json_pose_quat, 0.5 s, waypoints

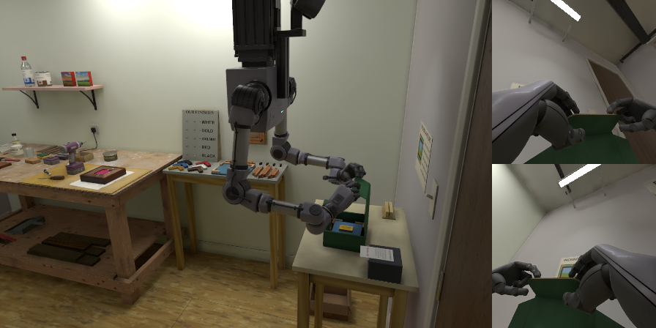R 416 -64 254, 47 86 -18, 31 3 95, 27, tips 15 26 124, 22 69 125, 5 68 126, -12 42 62, -27 38 57. L 416 71 254, 46 -87 -18, -31 4 -95, 27, tips 15 -26 124, 22 -68 125, 5 -68 125, -11 -41 63, -27 -38 57. Base. Camera 524 -1380 811, -38 87 -32, 92 39 -4
{"right": {"position": [0.416, -0.064, 0.254], "rotation": [0.077, 0.283, 0.715, 0.635], "gripper": 0.027, "thumb": [0.015, 0.026, 0.124], "index": [0.022, 0.069, 0.125], "middle": [0.005, 0.068, 0.126], "ring": [-0.012, 0.042, 0.062], "little": [-0.027, 0.038, 0.057]}, "left": {"position": [0.416, 0.071, 0.254], "rotation": [0.075, -0.280, 0.716, -0.634], "gripper": 0.027, "thumb": [0.015, -0.026, 0.124], "index": [0.022, -0.068, 0.125], "middle": [0.005, -0.068, 0.125], "ring": [-0.011, -0.041, 0.063], "little": [-0.027, -0.038, 0.057]}, "base": [0.000, 0.000, 0.000]}

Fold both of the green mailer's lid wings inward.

{"right": {"position": [0.405, -0.099, 0.269], "rotation": [-0.008, 0.354, 0.719, 0.599], "gripper": 0.028, "index": [0.022, 0.068, 0.125], "middle": [0.005, 0.069, 0.126], "ring": [-0.011, 0.040, 0.066], "little": [-0.027, 0.038, 0.059]}, "left": {"position": [0.406, 0.106, 0.269], "rotation": [-0.009, -0.354, 0.719, -0.598], "gripper": 0.028, "thumb": [0.015, -0.025, 0.124], "ring": [-0.012, -0.041, 0.066], "little": [-0.027, -0.038, 0.059]}}
